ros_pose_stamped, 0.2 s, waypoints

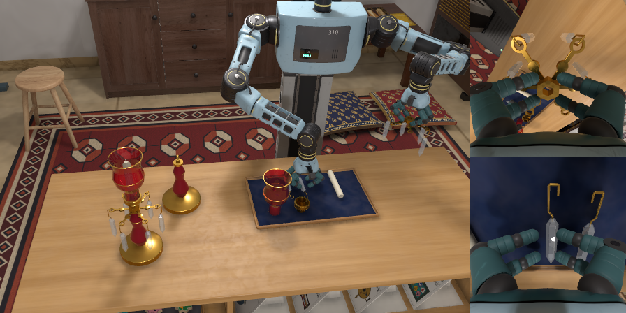R 470 -68 6, 1 0 -100, 14 -99 0, 21, tips 19 -18 109, 19 18 109, -19 18 109, -19 -18 109. L 397 278 231, -1 0 -100, 69 72 -1, 21, tips 19 19 110, 19 -19 110, -19 -19 109, -19 19 109. Base. Camera 1699 -316 1118, -78 0 -62, 0 100 1
right_pose: {position: {x: 0.4696, y: -0.0678, z: 0.0058}, orientation: {x: -0.998, y: -0.070, z: -0.004, w: 0.000}}
right_gripper: {position: 0.0205}
right_thumb: {thumb_x: 0.0186, thumb_y: -0.0184, thumb_z: 0.1086}
right_index: {index_x: 0.0186, index_y: 0.0183, index_z: 0.1093}
right_middle: {middle_x: -0.0186, middle_y: 0.0180, middle_z: 0.1094}
right_ring: {ring_x: -0.0186, ring_y: -0.0178, ring_z: 0.1087}
left_pose: {position: {x: 0.3974, y: 0.2777, z: 0.2314}, orientation: {x: -0.373, y: -0.928, z: 0.001, w: 0.005}}
left_gripper: {position: 0.0213}
left_thumb: {thumb_x: 0.0186, thumb_y: 0.0189, thumb_z: 0.1099}
left_index: {index_x: 0.0186, index_y: -0.0186, index_z: 0.1096}
left_middle: {middle_x: -0.0186, middle_y: -0.0188, middle_z: 0.1088}
left_ring: {ring_x: -0.0186, ring_y: 0.0191, ring_z: 0.1090}
base: {forward: 0.0000, left: 0.0000, turn_left: 0.000}

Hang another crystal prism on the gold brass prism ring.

right_pose: {position: {x: 0.4702, y: -0.0900, z: 0.0275}, orientation: {x: -0.998, y: -0.070, z: -0.004, w: 0.001}}
right_thumb: {thumb_x: 0.0186, thumb_y: -0.0178, thumb_z: 0.1086}
right_index: {index_x: 0.0186, index_y: 0.0189, index_z: 0.1086}
right_middle: {middle_x: -0.0186, middle_y: 0.0179, middle_z: 0.1088}
right_ring: {ring_x: -0.0186, ring_y: -0.0178, ring_z: 0.1088}
left_pose: {position: {x: 0.3974, y: 0.2778, z: 0.2321}, orientation: {x: -0.374, y: -0.928, z: 0.000, w: 0.006}}
left_gripper: {position: 0.0068}
left_thumb: {thumb_x: 0.0186, thumb_y: 0.0109, thumb_z: 0.1039}
left_index: {index_x: 0.0196, index_y: -0.0066, index_z: 0.1006}
left_middle: {middle_x: -0.0176, middle_y: -0.0059, middle_z: 0.0993}
left_ring: {ring_x: -0.0176, ring_y: 0.0059, ring_z: 0.0991}
